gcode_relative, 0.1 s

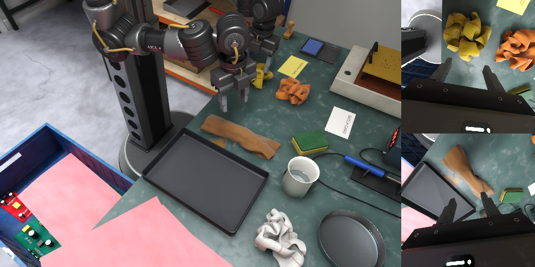R 404 -129 175, 11 2 -99, 44 90 7, 57. L 346 139 103, 0 0 -100, 100 -1 0, 72. Base. Camera 637 -634 741, -35 51 -79, 83 56 0

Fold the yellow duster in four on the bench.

T1 G91 G1 X-1.0 Y0.9 Z-4.3 A0.5 B0.1 C-3.3 S54.9
T2 G91 G1 X-0.2 Y-1.2 Z-5.2 A0.0 B0.0 C0.0 S65.0
